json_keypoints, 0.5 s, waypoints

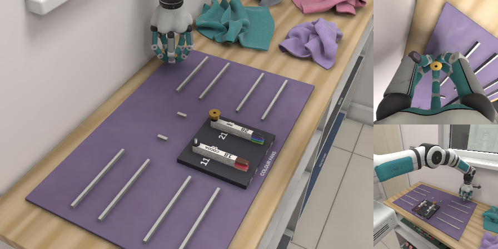R 743 -235 45, 0 0 -100, -85 53 0, 20, tips 0 -17 146, 17 -6 146, 11 15 146, -10 15 146, -16 -6 146. Base. Camera 301 686 713, 30 -68 -67, -92 -40 1
{"arm": {"points": [742.8, -235.6, 165.2, 759.6, -246.0, 45.2, 725.5, -224.8, 45.3], "thumb": [0.0, -17.3, 145.6], "index": [17.1, -6.0, 146.4], "middle": [11.0, 15.1, 146.4], "ring": [-10.4, 15.1, 146.0], "little": [-16.5, -5.9, 146.4]}, "base": [0.0, 0.0, 0.000]}

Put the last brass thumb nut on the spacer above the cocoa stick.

{"arm": {"points": [694.3, -161.2, 208.9, 705.4, -166.5, 88.9, 682.3, -155.8, 89.0], "thumb": [0.0, -3.8, 137.6], "index": [-4.9, 2.2, 131.9], "middle": [-2.3, -3.5, 132.7], "ring": [1.7, -2.6, 132.8], "little": [4.9, 1.7, 132.3]}}
